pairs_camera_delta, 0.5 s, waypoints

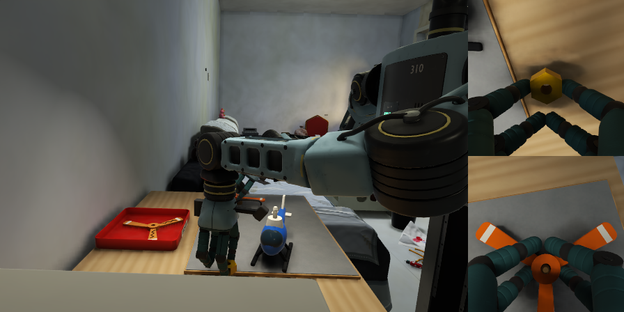R 8 129 1010, -56 80 24, 19 -17 97, 2, tips 19 -11 128, 19 6 127, -19 21 131, -19 -20 131. L -30 207 558, -3 98 18, -26 16 -95, 26, tips 19 21 131, 19 -21 131, -19 -6 126, -19 6 126. Base. Camera 1114, 3 -98 -18

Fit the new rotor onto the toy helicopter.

R: position x=+1 y=-39 z=-7 grip=-1 thumb thumb_x=+0 thumb_y=+0 thumb_z=+0 index index_x=+0 index_y=+0 index_z=+0 middle middle_x=+0 middle_y=-14 middle_z=-5 ring ring_x=+0 ring_y=+14 ring_z=-5 | L: position x=+0 y=+0 z=+0 grip=-15 thumb thumb_x=+0 thumb_y=-12 thumb_z=-4 index index_x=-1 index_y=+22 index_z=-9 middle middle_x=+0 middle_y=+5 middle_z=-2 ring ring_x=+0 ring_y=-5 ring_z=-2 | base forward=+0 left=+0 turn_left=+0.0
